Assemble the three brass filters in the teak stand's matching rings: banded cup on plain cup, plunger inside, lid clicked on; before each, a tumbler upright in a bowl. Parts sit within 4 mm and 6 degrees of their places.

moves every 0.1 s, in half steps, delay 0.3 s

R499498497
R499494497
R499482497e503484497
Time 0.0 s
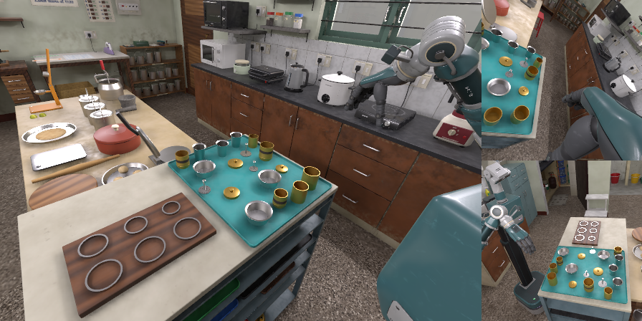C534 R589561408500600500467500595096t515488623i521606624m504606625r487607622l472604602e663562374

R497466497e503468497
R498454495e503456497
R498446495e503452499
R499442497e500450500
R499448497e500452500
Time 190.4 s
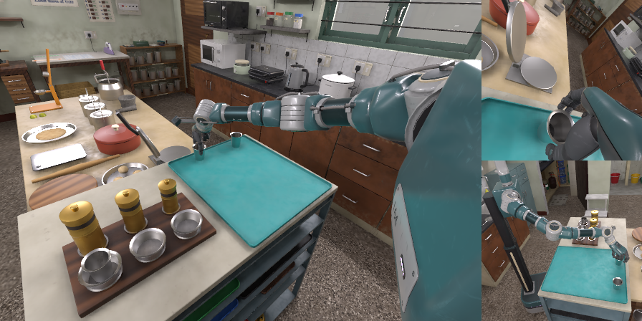C534 R461628464500600501466500594056t515512624i524584626m506582625r490541566l478539559e542561401

Rt500504500i500495500m501495500
Rt500504500i500495500m501495500
Rt500499500i500495500m500495500
Ri500494500m500500499
Rt500503500i500499500m500499500
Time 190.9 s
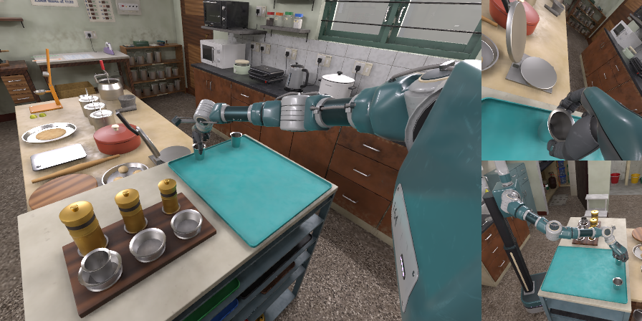C534 R461628464500600501466499594044t516516624i524576626m507575626r490541566l478539559e542561401

Rt500509499i499499499m500497499r500500499l501500499
Rt501514498i499497499m500494499r500500497l501500497
Ri499495499
Ri499494499m500493498r500500497l501500497
Rt500511499r500500497l501501498
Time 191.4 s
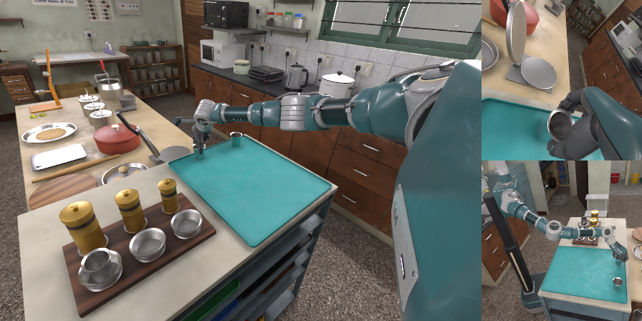C534 R461628464500600501466499594042t515517624i524574625m506574626r490541565l479539558e542561401

R502492496l501501498
R502472496499500502500r500500497l500500498e501498503
R502448494499496502500e513492510
R507426477500486500500i500494499r500501497l500500498
R513412458500478500500
R517426431500476500500
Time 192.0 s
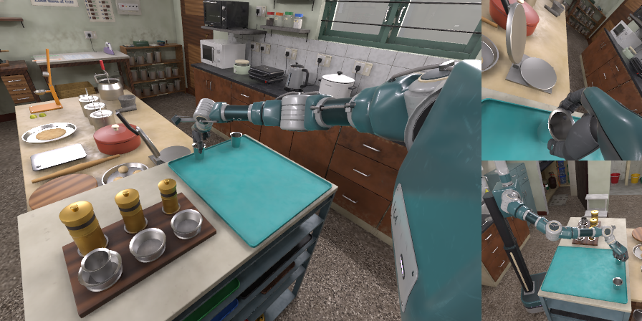C534 R461624464500600500466500594041t515518624i523574625m507574625r490541560l479540554e544560402

R520448409498476499500r499501498l500501499
R521468394498478499500
R521480390498478499500
R521486390498478499500m499493498r500501499l500501499
R521486390498480499500
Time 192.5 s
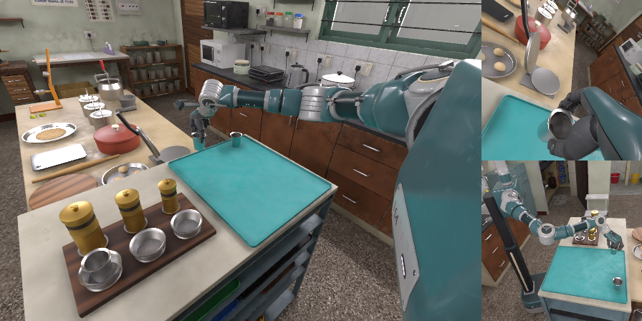C534 R465607448500600501448499586041t515518624i524574625m507574625r490542557l479540552e561556409

R521486390498480499500
R517484388498480499500
R510484390498480499500
R504484389500480500500
R496484388500478500500
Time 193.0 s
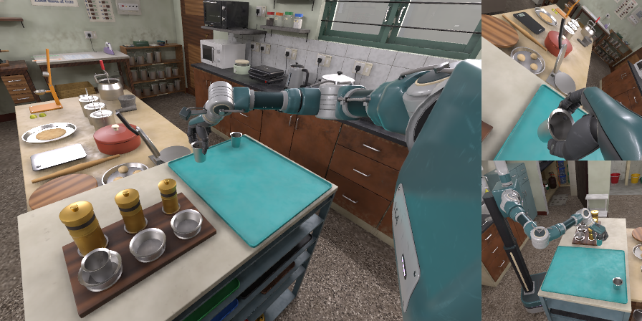C534 R469603419499600500433499574041t515518624i524574625m506574625r490543556l478541551e569555410

R489482390498476499500
R480482390498476499500
R472480394500476500500
R463478399500476500500
R456480402500476500500
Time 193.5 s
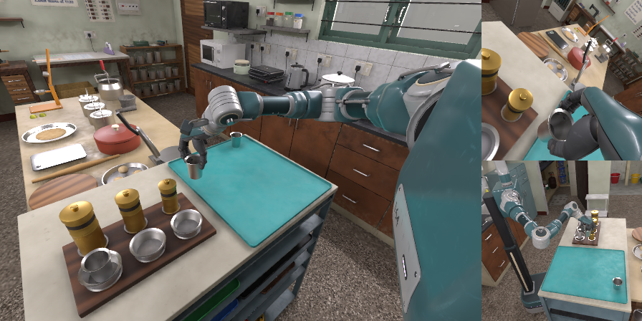C534 R468598390499600500419500559041t515518624i524574625m506574625r490543556l478541551e563558408

R448480405500478500500e419518465
R444484408500478500500
R446502409500476500500
R450524417500474500500
R465558438499476502500
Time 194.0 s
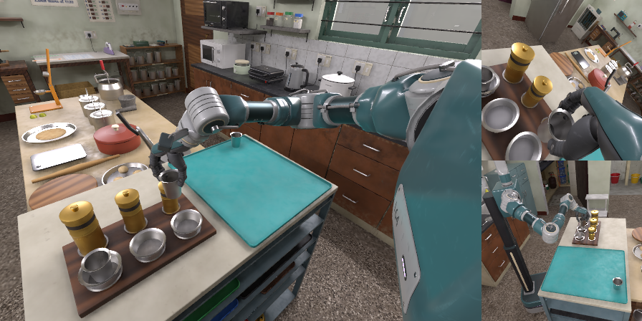C534 R456593364500600500409500541041t515518624i524574625m506574625r490543556l478541551e542562401

R480582464499482502500
R494578483497488501500
R499556493499492502500
R501530498
R503510499500498500500
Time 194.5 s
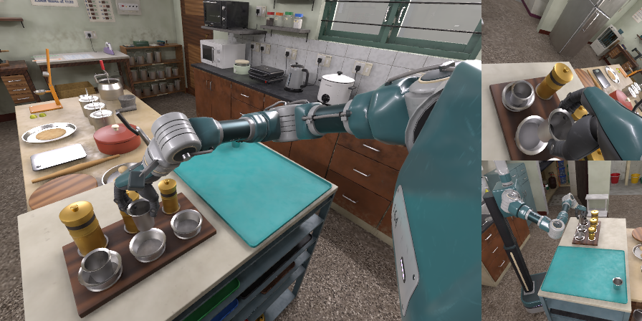C534 R445607348500600500402500521041t515518624i524574625m506574625r490543556l478541551e535568393

hold
hold
hold
hold
R500510496502500505500
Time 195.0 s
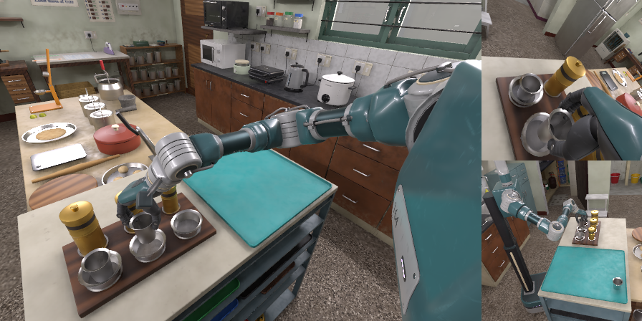C534 R445612348500600500402500518041t515518624i524574625m506574625r490543556l478541551e536569393

R500520496505500509500
R502528494504500506500
R502532496
R501536498e508520490
R501534498
R502526496
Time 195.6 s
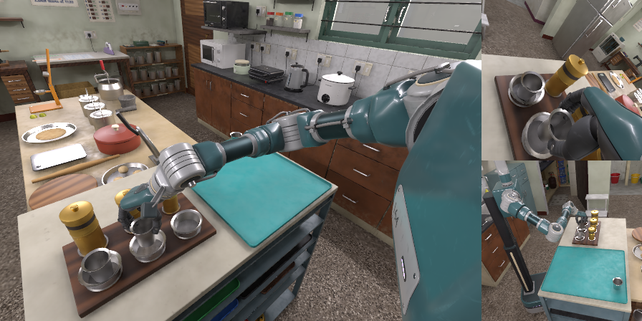C534 R445618348496600502402496518041t515518624i524574625m506574625r490543556l478541551e538572392

R501516498
R502508496
R502502496
hold
hold
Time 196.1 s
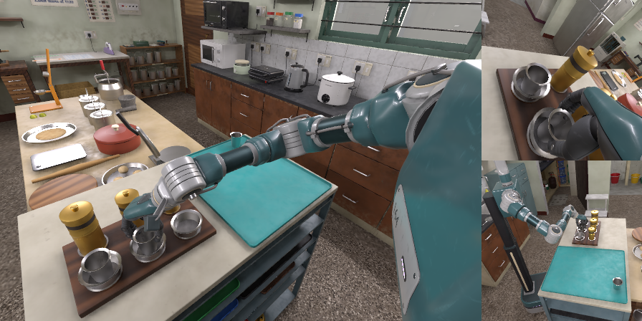C534 R445624348496600502402496518041t515518624i524574625m506574625r490543556l478541551e539575391

hold
hold
R501500498
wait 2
R501502498t501509499i499496500m500495499
Rt500503500i500499500m500498500
Rt500499500i500501500m500501500
Rt500499500i500501500m500501500
R501502498t500498500i500502500m500502500
Rt500498500i500503500m500503500
Rt500495500i500506500m500507500r500499501l500499501
R502494496t500490500i500511500m500511500r500499502
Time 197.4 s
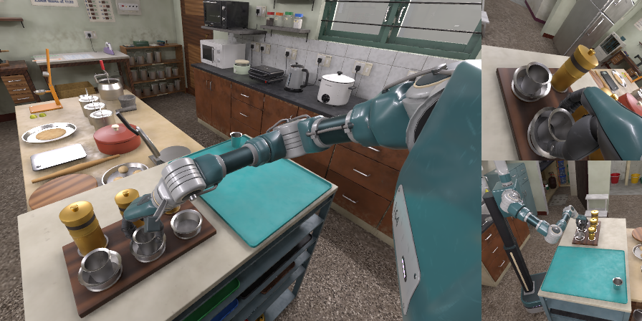C534 R445625348496600502402496518045t515516624i524575625m506575625r490543556l478541551e539575391

R502474496500500496500t500490500i500511500m500511500r500498506l500499504
R501450498497502492500r500499504l501499504
R499422497498508495500l501499506
R502404501499514497500r500498503
R505396509501518498500r500498503l500500504
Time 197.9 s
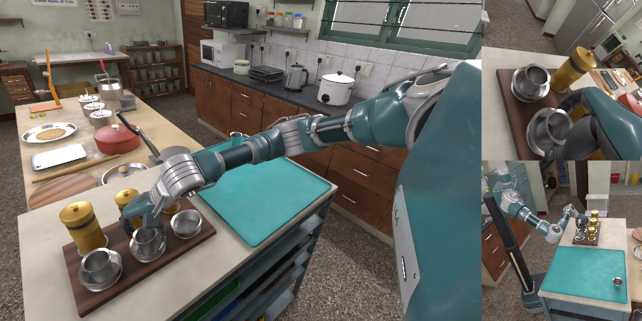C534 R445620348499600501402499519068t515505625i524588625m506589626r490541561l478540554e537573392

R512402524501522498500r500499503l500500502e487466512
R520426551500524500500
R529456577500524500500r500501501
R536486592500520500500r500501501
R539506596501518498500r500501501
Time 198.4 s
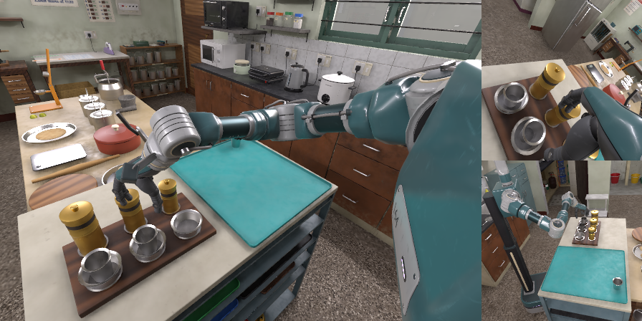C534 R447595354500600500407500536070t515504624i524589625m506589625r490539564l478539559e535564396

R537518595501518498500
R535520594500518500500r500500501
R537520595500518500500
R537518595502518501500e563494519
R537518595502518501500
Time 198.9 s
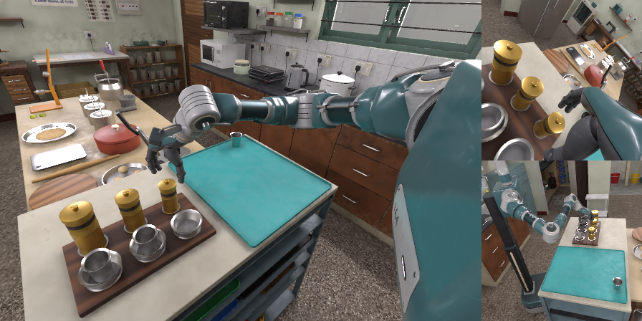C534 R457596380500600500415500552070t515504624i524589625m506589625r490540566l478539559e552560405

R537520595500518500500
R536520597500518500500
R536518597500518500500
R537518595501518498500
R537518595502518501500
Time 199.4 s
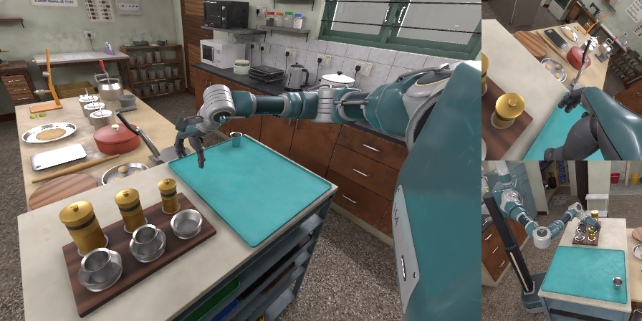C534 R467602407500600500425500566070t515504624i524589625m506589625r490540566l478539559e568557410

R537518595502518501500
R537518595500518500500
R537518595500516500500
R536518597502516501500
R537518595502516501500
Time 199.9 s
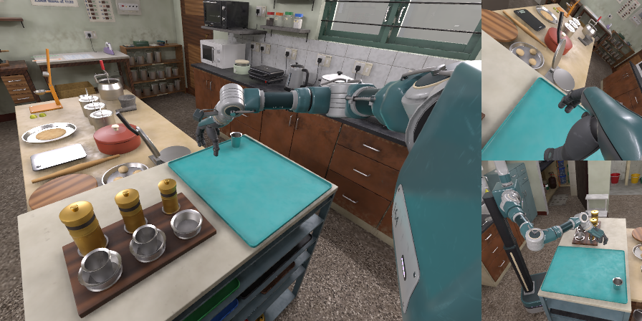C534 R478607434500600500437500577070t515504624i524589625m506589625r490540566l478539559e577553411

R537518595500516500500
R537518595500516500500
R537518595502516501500
R537518595502516501500
R536518597502518501500
